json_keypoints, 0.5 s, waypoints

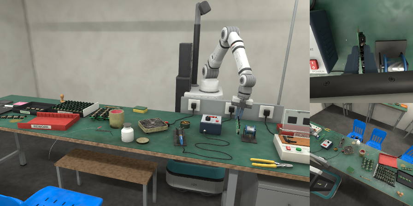R 240 -523 101, -12 0 -99, 99 -5 -12, 8. Base. Camera 67 -1831 569, -24 93 -30, 97 25 0
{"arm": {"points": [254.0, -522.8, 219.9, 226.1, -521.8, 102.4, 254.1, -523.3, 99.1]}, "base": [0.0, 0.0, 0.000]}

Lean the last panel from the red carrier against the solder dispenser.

{"arm": {"points": [303.7, -525.1, 192.6, 242.0, -522.4, 89.2, 260.2, -523.6, 80.4]}, "base": [-0.1, 0.0, 0.000]}
